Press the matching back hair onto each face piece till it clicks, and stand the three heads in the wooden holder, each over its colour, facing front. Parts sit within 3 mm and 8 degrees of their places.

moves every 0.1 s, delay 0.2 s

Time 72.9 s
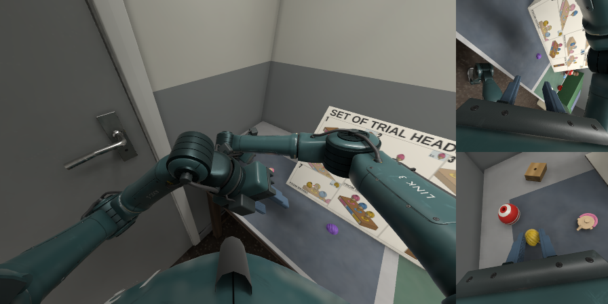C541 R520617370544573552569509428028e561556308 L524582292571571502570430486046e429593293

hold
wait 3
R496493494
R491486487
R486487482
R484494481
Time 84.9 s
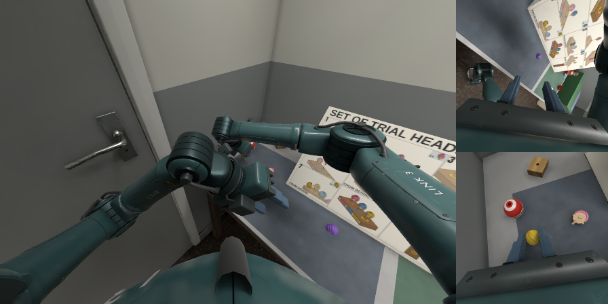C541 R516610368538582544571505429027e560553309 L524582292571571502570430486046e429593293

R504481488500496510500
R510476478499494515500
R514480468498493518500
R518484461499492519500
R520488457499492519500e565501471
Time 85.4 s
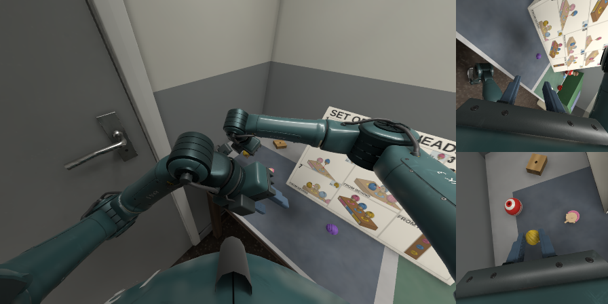C541 R518603362522586546573517434028e572551307 L524582292571571502570430486046e429593293

R520492456498493519500
R518493459497493520500
R513496468497493518500
R509498478498493515500
R504500488499496509500
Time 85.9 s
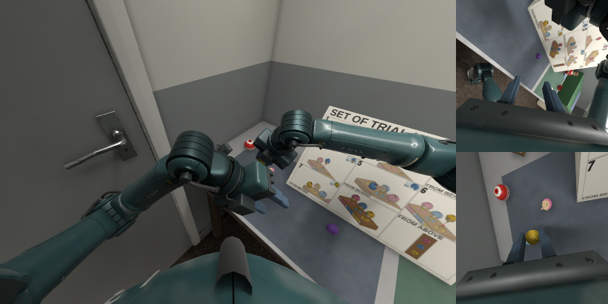C541 R528596341485588545571541443028e604551292 L524582292571571502570430486046e429593293

hold
hold
hold
B500500499
B501501493
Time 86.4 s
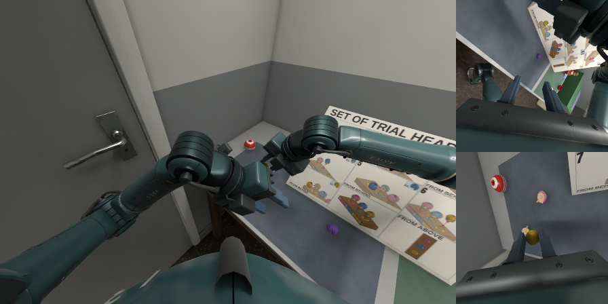C541 R530595337474586543569548446028e613553283 L524582292571571502570430486046e429593293

B502502482
B504504469
B506506456
B508508444
B509509435
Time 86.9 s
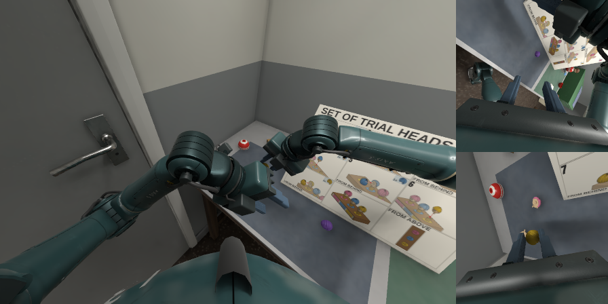C541 R530595337474586543569548446028e612553285 L524582292571571502570430486046e428593292

B509509428
B510510423
B511510421
B511511421
B510510423
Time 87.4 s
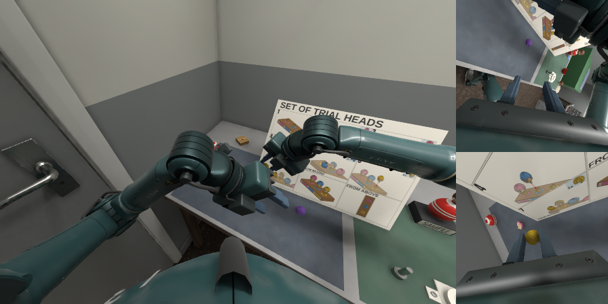C541 R530595337474586543569548446028e612553286 L524582292570571502570430486046e428593291

B509510427
B509508434
B508507444
B506506455
B504505467
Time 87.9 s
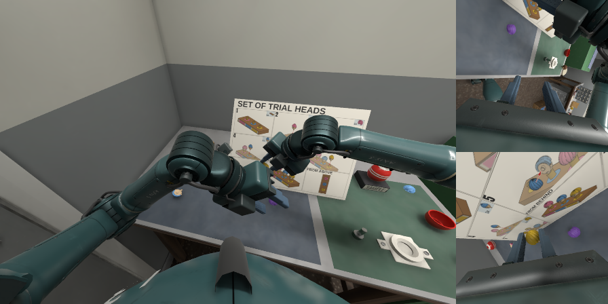C541 R530595337474586543569548446028e612553285 L524582292571571502570430486046e428593292

B502503480
hold
B500500498
B501500498
B501501495
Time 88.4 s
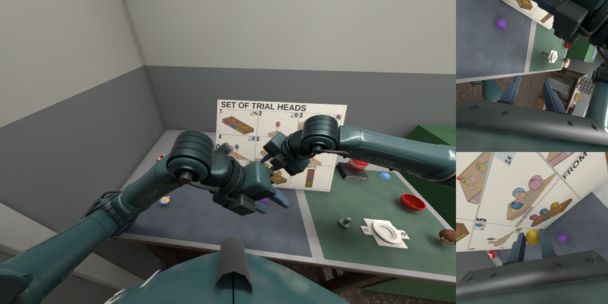C541 R530596337474586543569548446028e613553283 L524582292571571502570430486046e429593294

B501501494
B501501492
B501501490
B501502488
B502502488
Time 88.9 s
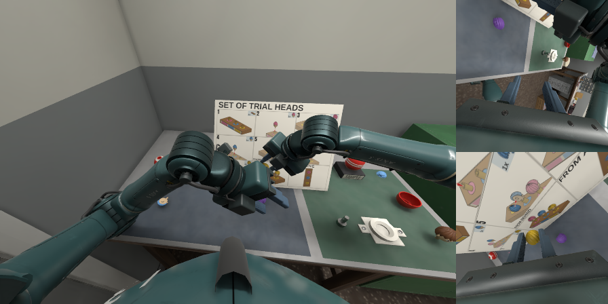C541 R530595337474586543569548446028e613553284 L524582292571571502570430486046e429593293

B502502487
B502502485
B502502484
B502502483
B502503483
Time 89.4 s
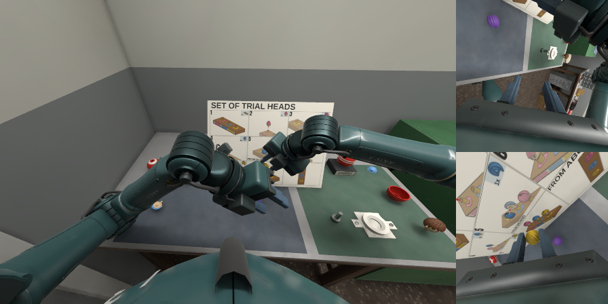C541 R530596337474586543569548446028e613553284 L524582292571571502570430486046e429593293

B502503482
B502503482
B503502481
B503502482
B502502482
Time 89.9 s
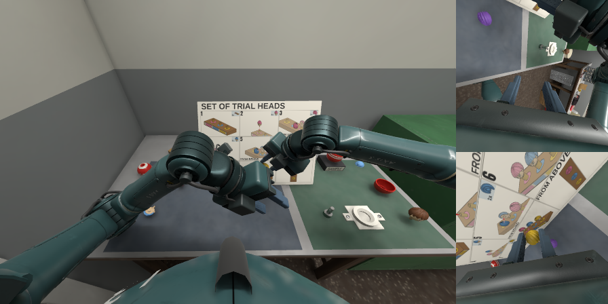C541 R530596337474586543569548446028e613553284 L524582292571571502570430486046e429593293

B502503482
B502503483
B502502484
B502502485
B502502485
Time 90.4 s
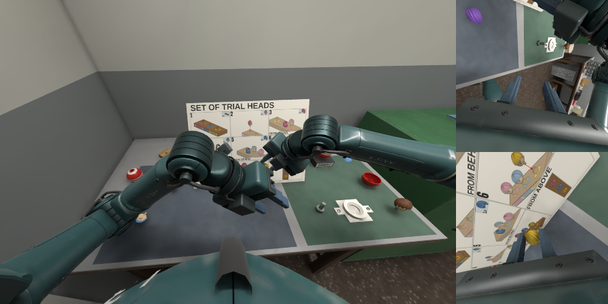C541 R530596337474586543569548446028e613553284 L524582292571571502570430486046e429593293

B502502486
B502502488
B501501490
B501501491
B501501492
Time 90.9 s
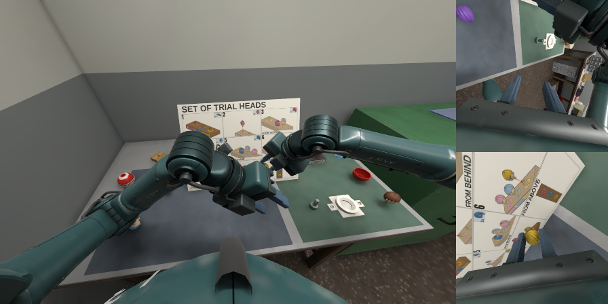C541 R530596337474586543569548446028e613553284 L524582292571571502570430486046e429593293

B501501494
B500501496
hold
hold
B500500499
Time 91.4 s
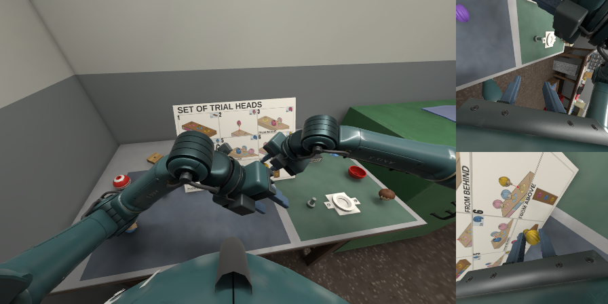C541 R530596337474586543569548446028e613553283 L524582292571571502570430486046e429593293

hold
B501500498
B501500498
B501500497
B500501496
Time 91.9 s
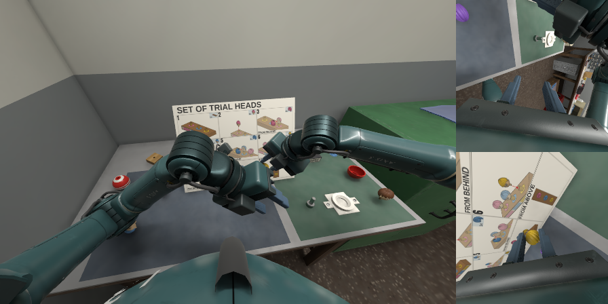C541 R530595337474586543569548446028e613553283 L524582292571571502570430486046e429593293

B500501496
B500501495
B501500495
B501500494
B501501494
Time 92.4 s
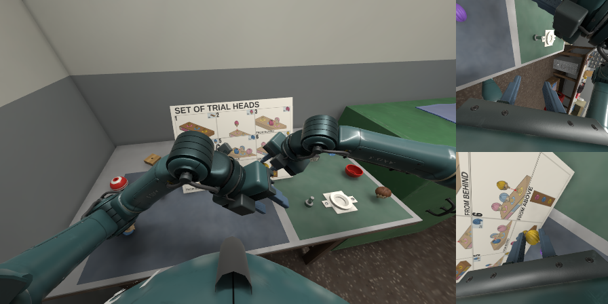C541 R530596337474586543569548446028e613553284 L524582292571571502570430486046e429593293

B501501493
B501501493
B501501492
B501501492
B501501492
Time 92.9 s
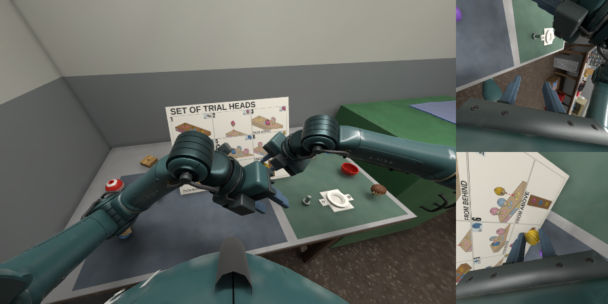C541 R530596337474586543569548446028e613553284 L524582292571571502570430486046e429593293

B501501492
B501502491
B501502491
B501501491
B501501491
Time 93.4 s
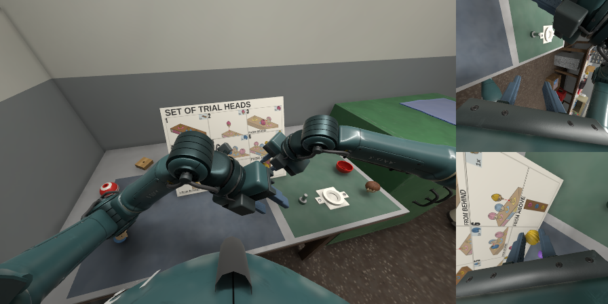C541 R530596337474586543569548446028e613553284 L524582292571571502570430486046e429593293

B501501491
B501501491
B501501490
B501502490
B502502491
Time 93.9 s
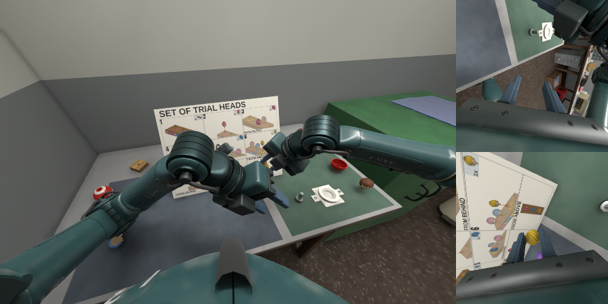C541 R530596337474586543569548446028e613553284 L524582292571571502570430486046e429593293

B502501491
B501501491
B501501491
B501501492
B501501492
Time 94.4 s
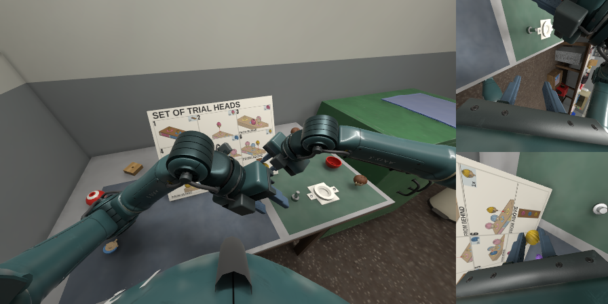C541 R530596337474586543569548446028e613553284 L524582292570571502570430486046e429593293

B501501492
B501501493
B501501493
B501501494
B501501494
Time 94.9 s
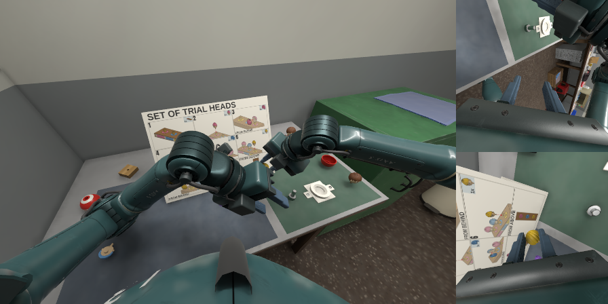C541 R530596337474586543569548446028e613553283 L524582292571571502570430486046e429593293

B500501495
B500501495
B500501495
B501500496
B501500497
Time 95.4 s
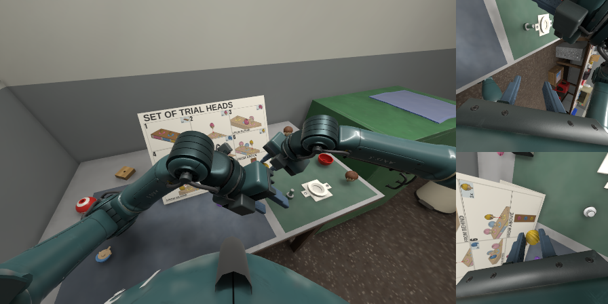C541 R530595337474586543569548446028e613553284 L524582292571571502570430486046e429593293

B501500497
hold
hold
B500500499
B500501497
B501502491
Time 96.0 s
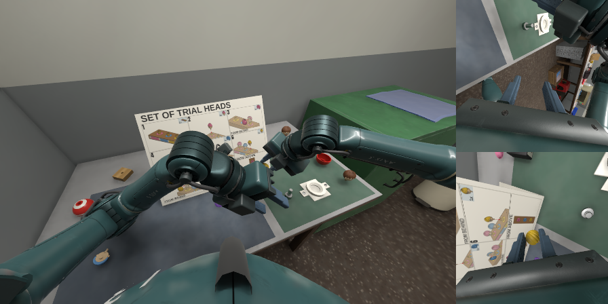C541 R530596337474586543569548446028e613553283 L524582292571571502570430486046e429593293

B501502487
B501501490
hold
hold
R498495500502491499500 L490496507502499499500
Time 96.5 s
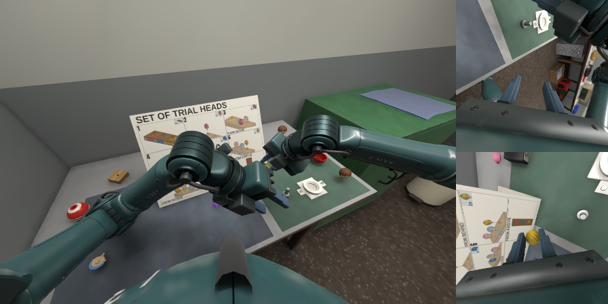C541 R530596337474586543569548446028e613553283 L524582292571571502570430486046e429593293

R495489499504482498500 L479493516504498499500
R491487498506473498500 L469492524504498499500
R488489497508467498500 L464493528504498499500
R486490496511464498500 L461494530504498499500e464496488
R484491496513464498500 L460495531504499499497e466496486
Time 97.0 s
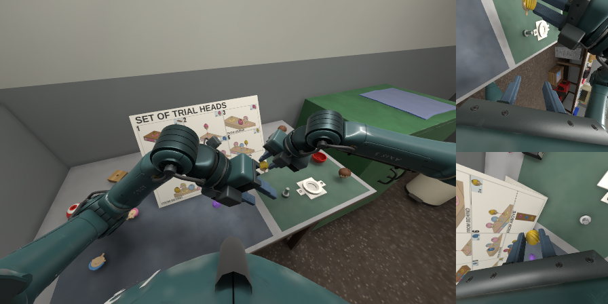C541 R528592337466585541580549466028e614552282 L516580298571570506570430485046e421592293

R482492495514465499500 L461497532503499500500
R480493495515466500500 L462498533504498500500
R479494495516467501500 L464501535504498499500
R478494495518467501500e497504503 L467504535505498499500
R478495495520468502500e495505504 L480509530504498499500
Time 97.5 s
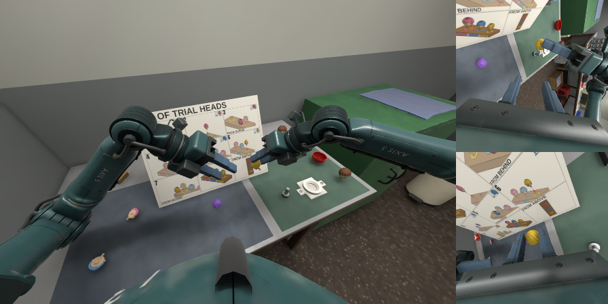C541 R519587334445577531583547530028e615553281 L496577314572568513569430482043e404589286

R478496494521469503500e495507504 L493511522503498499500
R479497495521470504500 L500509512502499500500
R478497495522471504500
R479498495524472505500
R480499495526472506500
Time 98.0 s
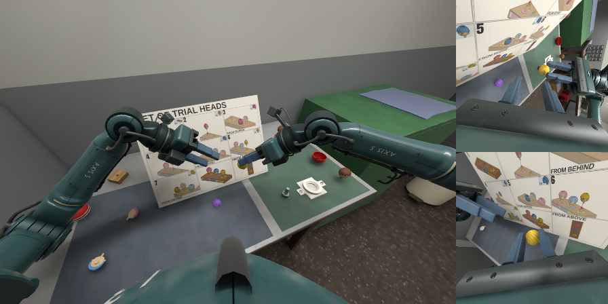C541 R508585332427565520549528583028e613556283 L487581327573566519568430480043e398589281

R481499496527473507500
R482499496526475508500
R485501497522481507500
R488502498516486505500
R493501499509493503500
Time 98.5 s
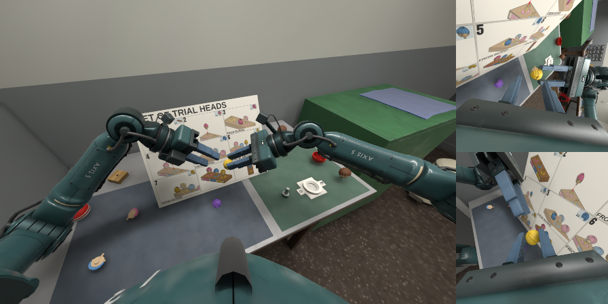C541 R498584330414550508503488599028e608566285 L487581327573566519569430479043e398589281

hold
hold
hold
hold
R501499500491504501500 L499497500495496495500
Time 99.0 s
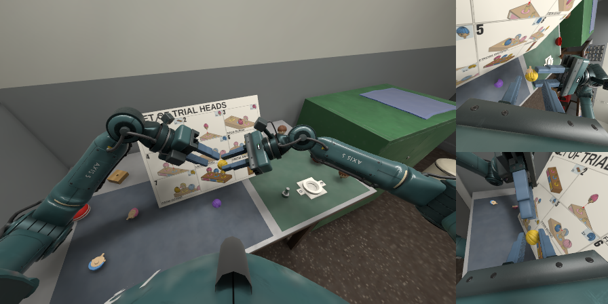C541 R494585329410544505492473596028e605570285 L487581327573566519569430479043e398589281

R502499500481510503500 L499494500491493490500
R502498501473514506500 L500491501486490486500
R502498501468517507500 L501490502483489483500
R503498502465517508500 L504490504481489481500
R503498501464517508500 L505491505480490481500e510516490
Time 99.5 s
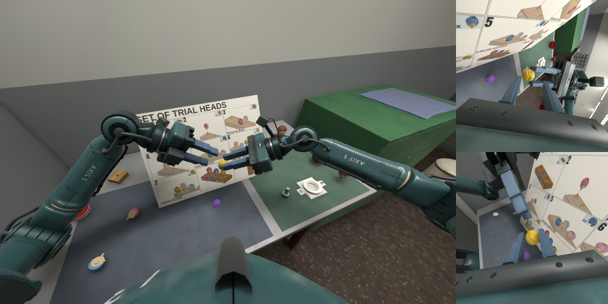C541 R495584329409540506507502600028e607570284 L487578328580557518559419498043e398591279

R504498502464516508500 L507491505479492482500e513515492
R504497501464515508500 L508493504480493483500
R504497502464514509500 L508495503483494486500
R504497502463514509500 L507498502487496489500
R505497502463513509500
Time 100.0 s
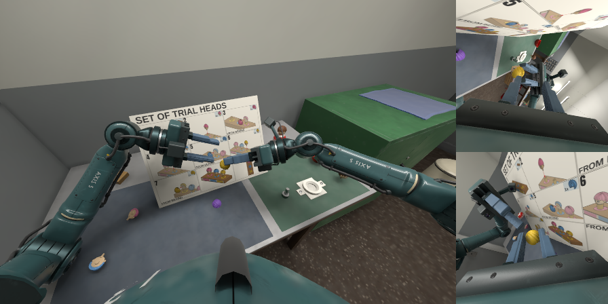C541 R497583330406531509528563572028e609570281 L490574330592535515528411536043e403599274

R505497502463512509500e506495496 L501500501498500498500
R504498502463511510500 L500500500
R504497502463511510500
R505497502463510510500
R505497502463509510500
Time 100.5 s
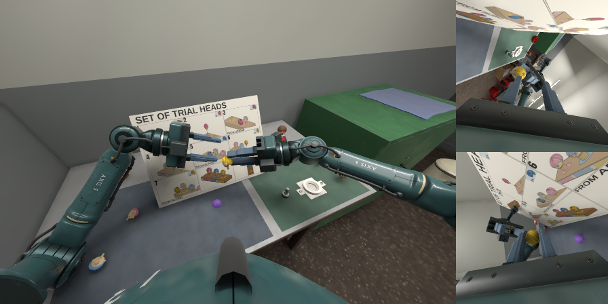C541 R499582331403522512523597510028e612568279 L492574330594530515521413545043e405601272

R504498502462508511500 L500500500
R503498502462508511500
R503498502462507511500
R503497502463506511500
R503498502462505511500
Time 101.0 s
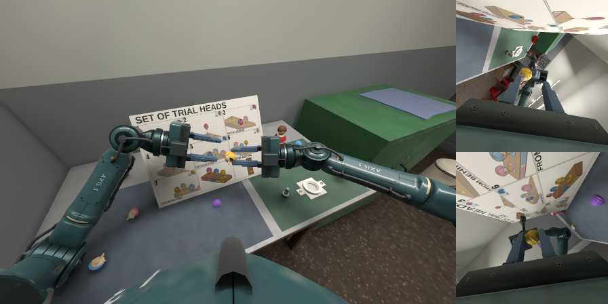C541 R502580332402512516501583444028e614568277 L492574330594530515521413544043e405601272

R503498501463504512500
R502498501469503510500
R501499501477502508500
R500499501488501504500
hold
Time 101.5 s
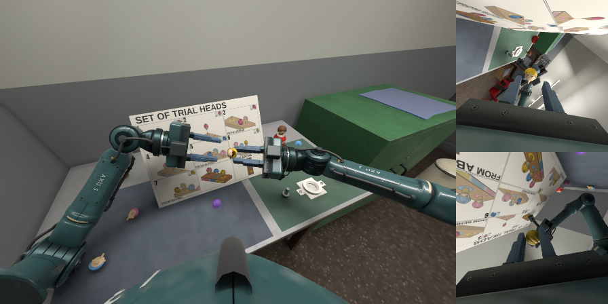C541 R503579333402503518484533407028e615568276 L492574330594530515521413544043e405601272

R500500500500500500500
hold
L501500500
L504501501499498501500
L507503502498496502500
L510504502497496503500
L512504502497496503500
